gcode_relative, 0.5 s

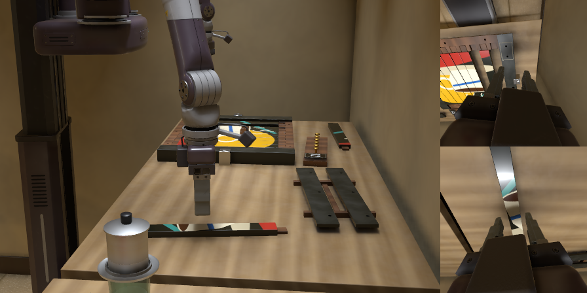R 283 -595 64, 1 1 -100, 3 100 1, 50. L 323 342 172, 0 0 -100, 42 91 0, 41. Base. Camera 249 -1609 456, 6 96 -26, 100 -7 0

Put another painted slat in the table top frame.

T1 G91 G1 X0.1 Y-0.3 Z-32.1 A-0.4 B0.2 C0.0 S41.5
